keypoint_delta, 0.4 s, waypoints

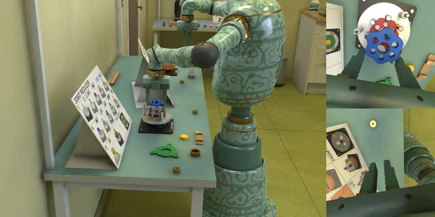R 139 458 2108, 1 100 0, 100 -1 3, 15. L -20 595 1527, 0 100 0, 100 0 -7, 59. Base. Camera 1538, 1 37 93, 100 -2 0

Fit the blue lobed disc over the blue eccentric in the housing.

R500500500 L500500503490500502510500500 B500500500
